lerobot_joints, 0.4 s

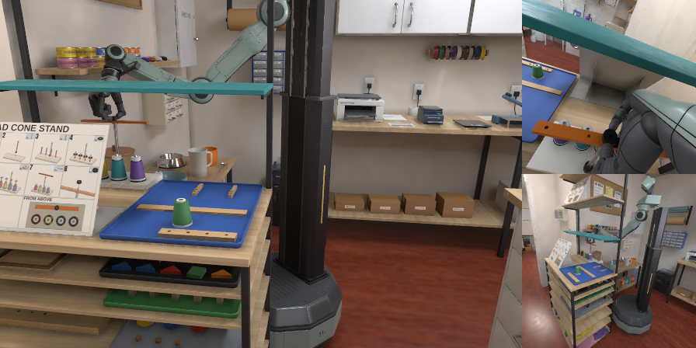R joints 28 39 79 40 -104 -38, 681 -151 1076, -13 22 -97, 86 51 0, 14, tips 22 33 129, 23 79 131, 8 53 89, -13 49 80. Torso joints 741. Base. Camera 1096 1293 1327, -57 -76 -31, -80 60 0
{"j1.pos": 27.6, "j2.pos": 39.0, "j3.pos": 79.4, "j4.pos": 39.6, "j5.pos": -104.2, "j6.pos": -38.5, "grip.pos": 12, "thumb_x.pos": 22.1, "thumb_y.pos": 33.0, "thumb_z.pos": 129.1, "index_x.pos": 23.3, "index_y.pos": 78.7, "index_z.pos": 131.1, "middle_x.pos": 7.9, "middle_y.pos": 52.5, "middle_z.pos": 89.5, "ring_x.pos": -13.2, "ring_y.pos": 48.8, "ring_z.pos": 79.5, "t1.pos": 741.2, "forward.pos": 0.0, "left.pos": 0.0, "turn_left.pos": 0.0}

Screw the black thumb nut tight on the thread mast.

{"j1.pos": 26.9, "j2.pos": 32.6, "j3.pos": 91.4, "j4.pos": 32.6, "j5.pos": -98.3, "j6.pos": -20.8, "grip.pos": 0, "thumb_x.pos": 23.1, "thumb_y.pos": 39.0, "thumb_z.pos": 126.2, "index_x.pos": 24.5, "index_y.pos": 70.6, "index_z.pos": 127.6, "middle_x.pos": 8.1, "middle_y.pos": 52.0, "middle_z.pos": 86.0, "ring_x.pos": -13.2, "ring_y.pos": 48.8, "ring_z.pos": 76.5, "t1.pos": 741.2, "forward.pos": 0.0, "left.pos": 0.0, "turn_left.pos": 0.0}
